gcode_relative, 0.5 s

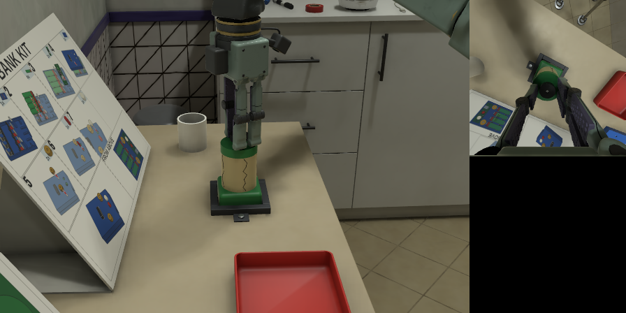R 656 25 125, 0 0 -100, -50 87 0, 35. Camera 659 812 474, 0 -89 -45, -100 0 -1

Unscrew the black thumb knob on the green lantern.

G91 G1 X-0.1 Y-0.3 Z0.0 A-0.1 B0.0 C-59.2 S35.2
